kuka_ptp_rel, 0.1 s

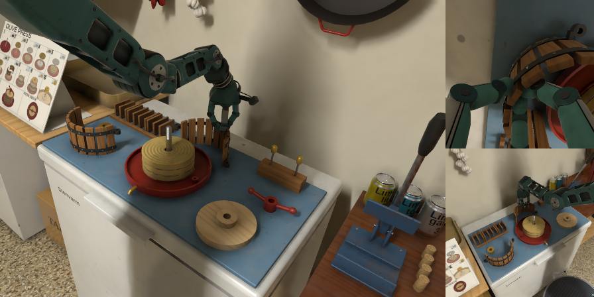R joints 5 42 48 -21 -55 -147, 656 -81 100, 0 0 -100, -86 52 0, 2, tips 0 -15 152, 5 3 150, -6 3 149. Torso joints 811. Base. Camera -188 -418 611, 78 30 -54, 41 -91 8

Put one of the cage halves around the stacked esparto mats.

PTP_REL {A1 -0.27, A2 -1.02, A3 5.57, A4 0.68, A5 -4.37, A6 -1.44}
GRIP(34.5)
SET_index({index_x 1.0, index_y 0.0, index_z 0.0})
